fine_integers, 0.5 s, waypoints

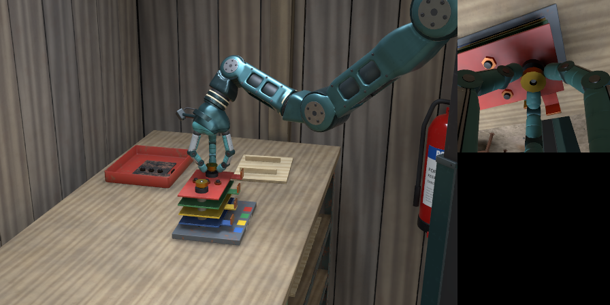R 327 -476 985, -1 0 -100, -100 -2 1, 29, tips 0 -24 152, 20 11 152, -19 11 152. Base. Camera 1003 844 1555, -45 -82 -34, -88 48 0
32719,-47606,98455,22356,-21980,-38,2892,0,-2356,15178,1974,1140,15200,-1899,1096,15209,0,0,0

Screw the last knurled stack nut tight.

32751,-47649,98502,22292,-22076,56,841,0,-1018,14718,259,174,14418,-128,55,14350,-28,0,0
